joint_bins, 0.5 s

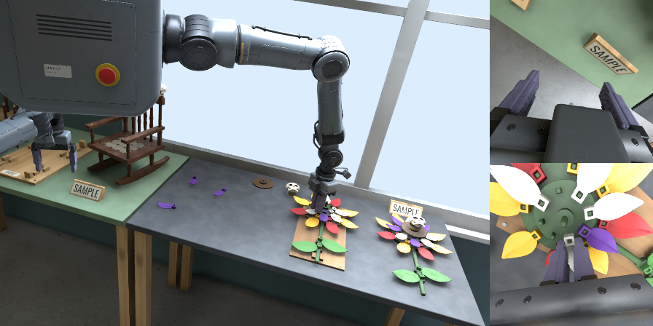R joints 27 94 -96 79 -21 14 -25, 131 -712 53, 0 0 -100, -95 -32 0, 13. L joints -25 16 -24 132 14 -103 15, 250 170 123, 0 0 -100, 0 -100 0, 94. Torso joints 509. Base. Camera -874 -181 739, 87 -21 -45, -17 -98 13

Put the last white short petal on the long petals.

128 127 128 127 129 128 128 76 128 128 128 128 128 128 128 255 128 128 128 128
